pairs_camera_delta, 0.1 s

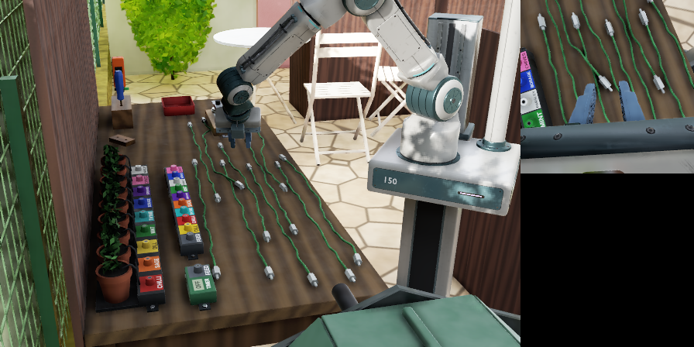R -52 -81 1594, 3 55 84, 100 0 -4, 29. Base. Camera 699, 0 -92 -39

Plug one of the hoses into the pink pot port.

position x=-47 y=+4 z=+45 rotation rx=+5.8 ry=-3.9 rz=-1.0 | base forward=+0 left=+0 turn_left=+0.0
